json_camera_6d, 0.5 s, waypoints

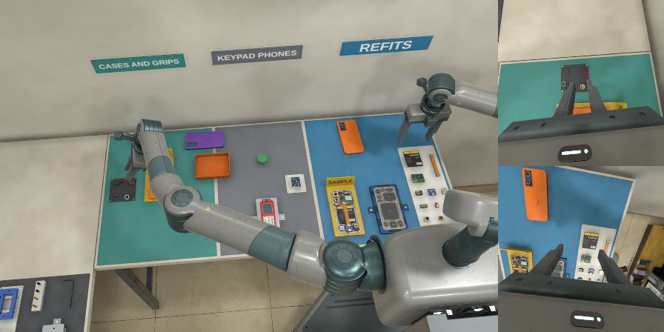R 575 -100 1502, 3 50 86, 100 -8 1, 88. L -431 24 1548, -46 52 72, -17 -85 51, 28. Base. Camera 1418, -2 -50 -86
{"right": {"position": [0.575, -0.100, 1.502], "rotation": [-0.075, -0.860, 0.504, 0.997, -0.080, 0.012], "gripper": 0.088}, "left": {"position": [-0.431, 0.024, 1.548], "rotation": [-0.871, -0.116, -0.477, -0.166, -0.846, 0.507], "gripper": 0.028}, "base": [0.000, 0.000, 0.000]}

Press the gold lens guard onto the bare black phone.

{"right": {"position": [0.576, -0.100, 1.502], "rotation": [-0.075, -0.860, 0.505, 0.997, -0.078, 0.014], "gripper": 0.088}, "left": {"position": [-0.438, 0.028, 1.551], "rotation": [-0.869, -0.122, -0.480, -0.161, -0.847, 0.506], "gripper": 0.028}, "base": [0.000, 0.000, 0.000]}
